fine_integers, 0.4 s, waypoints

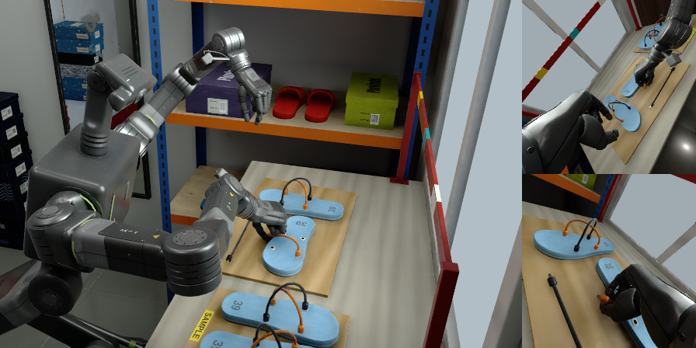R 499 57 27, 9 23 -97, 90 40 18, 7, tips 15 31 124, 16 62 125, 6 43 75, -10 40 66, -22 39 60. L 426 279 254, 1 0 -100, -80 60 -1, 10, tips 15 -29 125, 15 -64 125, 6 -44 74, -10 -40 66, -21 -39 59. Base. Camera 537 -1055 766, -5 89 -45, 100 8 3
49907,5673,2674,-16486,-25908,-3766,650,1516,3138,12449,1568,6246,12521,632,4330,7469,-989,4017,6585,-2151,3874,6001,42614,27881,25442,-14104,27998,-100,997,1519,-2901,12451,1520,-6430,12536,600,-4367,7448,-1008,-4045,6592,-2134,-3905,5948,0,0,0

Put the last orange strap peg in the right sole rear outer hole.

49948,5722,2547,-16494,-25912,-3771,0,1518,3836,12462,1568,5826,12522,628,4322,7470,-991,4020,6563,-2127,3877,6012,42616,27876,25449,-14103,27999,-101,1001,1506,-2910,12473,1554,-6456,12601,589,-4352,7442,-1022,-3989,6560,-2142,-3942,5936,4,-4,-1
